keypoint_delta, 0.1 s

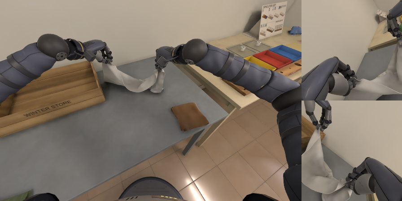R 39 327 482, -17 94 30, -46 -35 82, 0, tips 15 39 125, 23 51 126, 3 50 126, -12 47 122, -27 49 109. L -197 302 493, 17 91 37, -38 41 -83, 0, tips 15 -44 122, 22 -55 125, 4 -55 124, -13 -51 122, -28 -53 110. Base. Head 0 50. Camera 545, 0 77 64, 100 0 0

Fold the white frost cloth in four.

R517469476498496509500495509t503521492i497488496m501495497r500500500l500500500 L499475472498501502499497509t502490496i499508497m501502500r500499500l500500500 B500500500
